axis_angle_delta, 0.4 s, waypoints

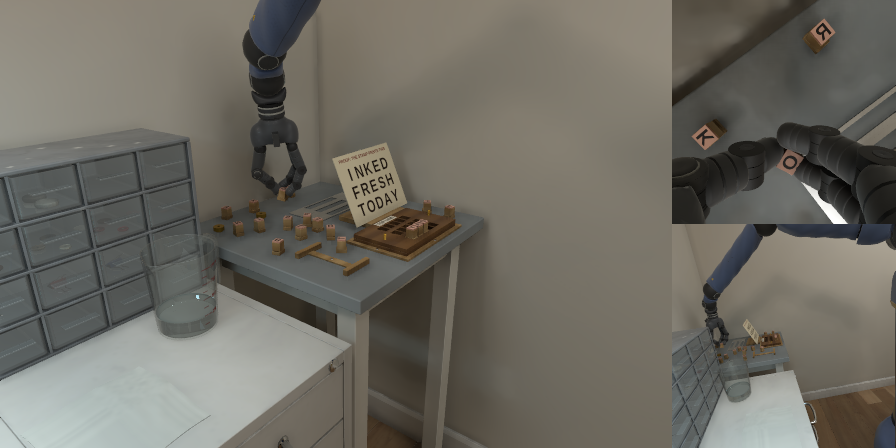R 149 -1213 62, -11 -14 -98, -98 18 8, 0, tips 0 -12 175, 15 4 173, -15 18 178. Base. Camera 445 -89 409, -34 -87 -36, -93 37 -1

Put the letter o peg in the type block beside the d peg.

position: 2.0 11.6 1.7; rotation: 0.64 -0.13 -0.76 6.0; gripper: 0.0; thumb: 0.0 0.9 -0.3; index: 0.0 0.1 0.1; middle: 0.0 -1.7 -0.6
